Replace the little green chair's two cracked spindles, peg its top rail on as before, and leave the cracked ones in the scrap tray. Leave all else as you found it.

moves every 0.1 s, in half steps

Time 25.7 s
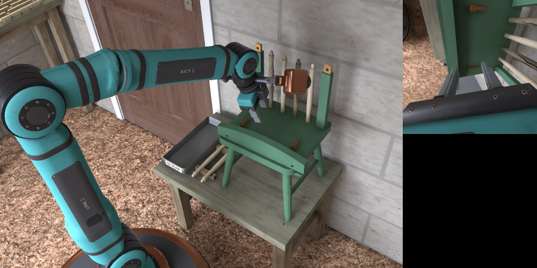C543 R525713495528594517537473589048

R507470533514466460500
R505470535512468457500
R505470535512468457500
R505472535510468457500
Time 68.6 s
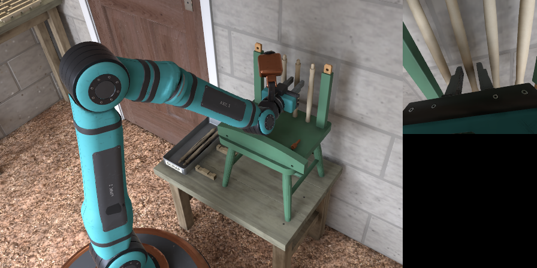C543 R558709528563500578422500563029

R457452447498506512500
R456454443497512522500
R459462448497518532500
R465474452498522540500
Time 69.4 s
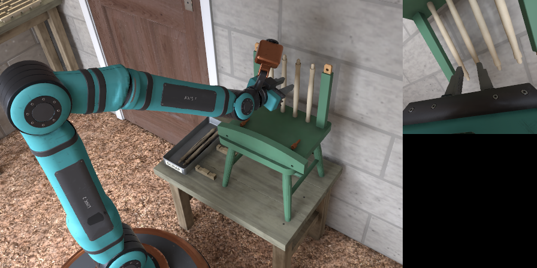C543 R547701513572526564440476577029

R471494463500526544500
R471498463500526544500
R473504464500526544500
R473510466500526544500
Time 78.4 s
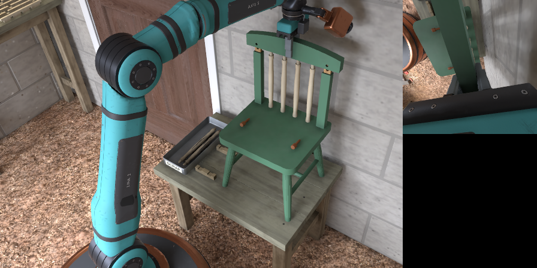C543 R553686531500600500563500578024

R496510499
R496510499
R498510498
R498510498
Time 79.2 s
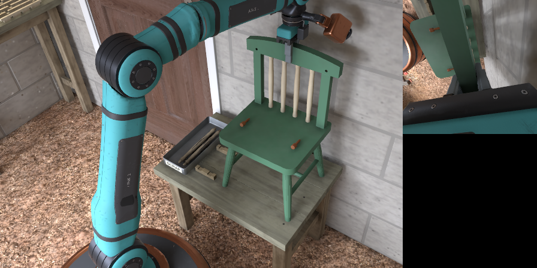C543 R553691531500600500563500578024

hold
hold
R498496500
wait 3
R498498498500500500518
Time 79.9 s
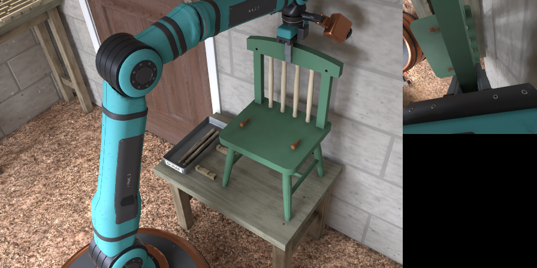C543 R553691532500600500563500578024

hold
hold
hold
R496488499
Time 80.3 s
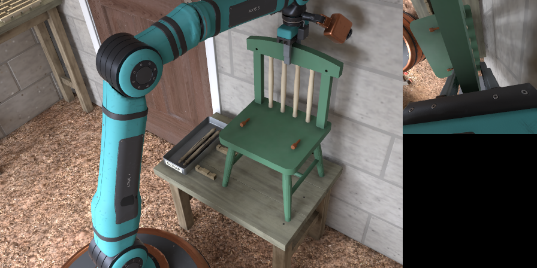C543 R553691531500600500563500578042

R496464499
R494434499
R494396497502498500500
R482384487502494498500
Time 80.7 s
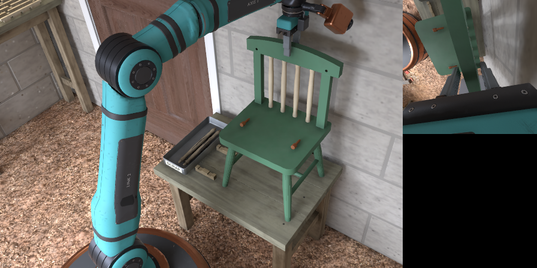C543 R553681531500600500563500578042

R455398465503486496500
R424426440501478494500
R400458421501472492500
R388476411501468490500
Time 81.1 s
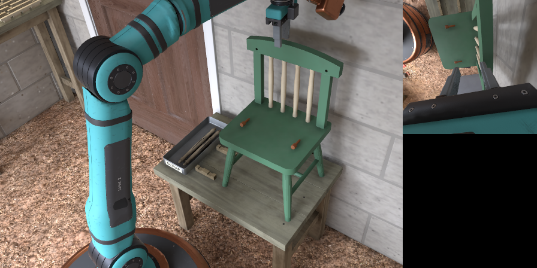C543 R542670523503600501553497585042

R384490408501466490500
R386500410499462490500
R393514420500458488500
R405532433500454486500
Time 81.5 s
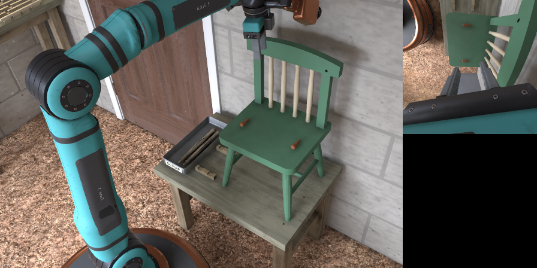C543 R525670510509600503534495594042

R420548452502452486500
R438562469502452486500
R454574485502452486500
R466582497502452486500
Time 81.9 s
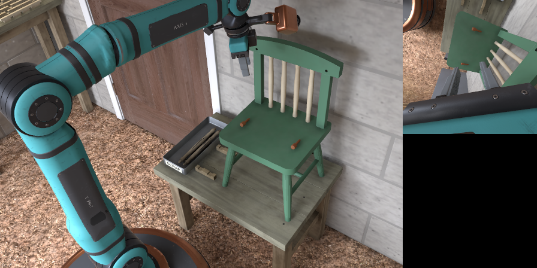C543 R515680505515599507508492599042

R477588507502450486500
R482592514502450486500
R486594516502450486500
R487596518502450486500
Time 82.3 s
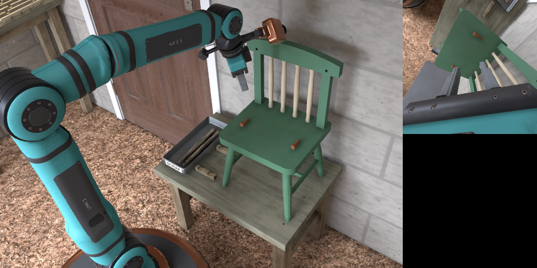C543 R512695507520597512480492598042

R487596518502452486500
R487596520504452486500
R487596520504452486500
R487596518504450486500
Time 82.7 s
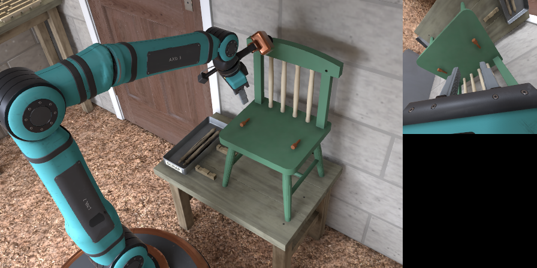C543 R511710511523596519455493589042

R487596518502450486500
R487596518502450486500
R487594520502452486500
R487588518502456486500
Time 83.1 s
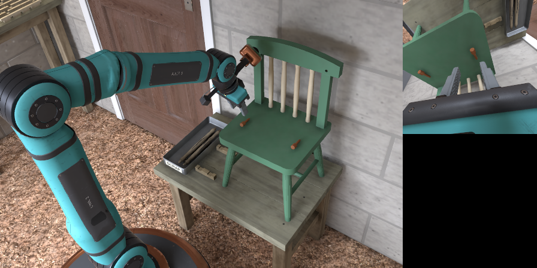C543 R509724513524594525435497576042

R488574514504462488500
R491554509503472492500
R493530505
R496512501500492498500
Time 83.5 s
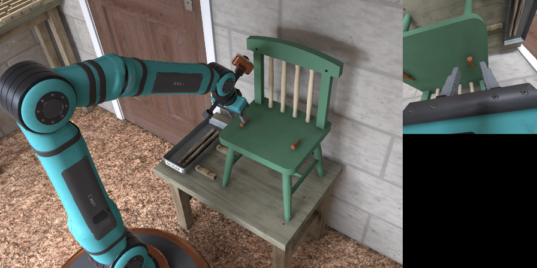C543 R508734516524592530422500563042

hold
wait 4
R500498498
hold
hold
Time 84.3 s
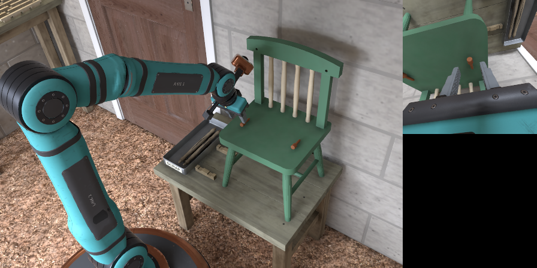C543 R508735516524592530422500562042

hold
R503512505500502500492
R507526509
R512542516
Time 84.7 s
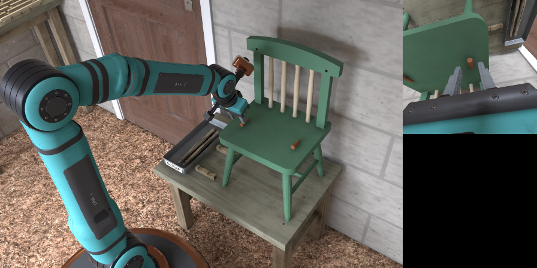C543 R509737516524592530422500563034

R512548516
R510546514
R506538511
R503524507
